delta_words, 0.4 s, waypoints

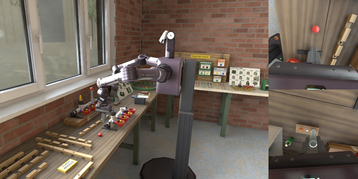R -181 589 1869, 0 100 0, -7 0 -100, 20. L -211 592 1268, 0 100 0, -95 0 32, 0. Base. Camera 692, 1 27 96, 100 -2 0

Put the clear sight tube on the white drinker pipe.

R up 40 near 10 tipleft 1 close 20 L right 1 near 1 tipaway 0 B500501500
